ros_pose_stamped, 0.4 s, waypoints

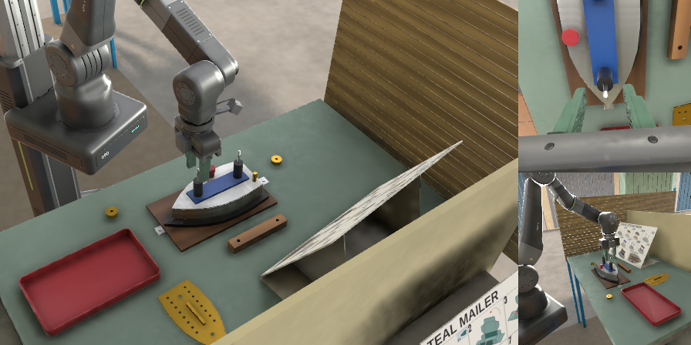R 505 -136 143, 0 0 -100, 91 -42 0, 42. Base. Camera 1009 -903 1036, -30 65 -70, 87 48 7
pose: {position: {x: 0.5053, y: -0.1360, z: 0.1427}, orientation: {x: 0.843, y: 0.538, z: 0.000, w: 0.000}}
gripper: {position: 0.0420}
base: {forward: 0.0000, left: 0.0000, turn_left: 0.000}

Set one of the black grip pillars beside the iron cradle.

pose: {position: {x: 0.5065, y: -0.1357, z: 0.0978}, orientation: {x: 0.843, y: 0.538, z: -0.001, w: 0.000}}
